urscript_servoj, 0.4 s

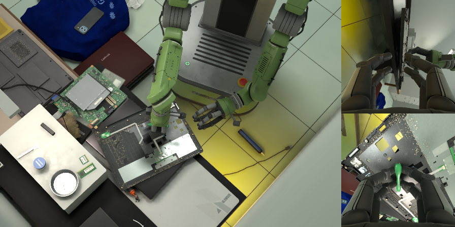R joints -11 14 3 74 144 111 141, 502 -120 50, 0 0 -100, 97 23 0, 8, tips 19 -12 146, 18 13 146, -18 11 146, -18 -10 146. L joints -6 -25 35 31 142 -57 47, 430 13 32, 72 -67 -20, 14 -14 98, 28, tips 18 22 146, 18 -22 147, -18 -22 147, -18 22 147. Torso joints 391. Camera 1100 86 1671, -37 -11 -92, -35 94 3
servoj([-0.1835, 0.2462, 0.0441, 1.2960, 2.5104, 1.9348, 2.4625]) # right
rq_move(238) # right
set_thumb([0.019, -0.012, 0.146]) # right
set_index([0.018, 0.013, 0.146]) # right
set_middle([-0.018, 0.011, 0.146]) # right
set_ring([-0.018, -0.010, 0.146]) # right
servoj([-0.0981, -0.4334, 0.6117, 0.5454, 2.4851, -0.9876, 0.8272]) # left
rq_move(199) # left
set_thumb([0.018, 0.022, 0.146]) # left
set_index([0.018, -0.022, 0.147]) # left
set_middle([-0.018, -0.022, 0.147]) # left
set_ring([-0.018, 0.022, 0.147]) # left
set_torso([0.391])

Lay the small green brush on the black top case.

servoj([-0.1832, 0.2448, 0.0448, 1.2981, 2.5107, 1.9349, 2.4621]) # right
rq_move(227) # right
set_thumb([0.019, -0.015, 0.146]) # right
set_index([0.018, 0.016, 0.146]) # right
set_middle([-0.018, 0.014, 0.146]) # right
set_ring([-0.018, -0.013, 0.146]) # right
rq_move(198) # left
set_thumb([0.018, 0.022, 0.147]) # left
set_middle([-0.018, -0.021, 0.147]) # left
